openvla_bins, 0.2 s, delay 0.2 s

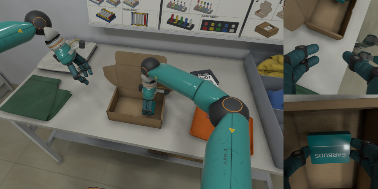R 34 54 768, 1 66 75, -19 74 -64, 64, tips 0 -42 145, 12 39 147, -12 39 147. L -225 -72 657, 43 65 63, 11 65 -75, 40, tips 0 29 146, 12 -28 147, -12 -28 147. Base. Camera 1477, -1 -65 -76

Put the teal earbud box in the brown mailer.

128 133 133 128 128 128 101 128 128 128 128 128 128 128 128 128 128 128 128 128 128 128 81 128 128 128 128 128 128 128 128 128 128 128 128
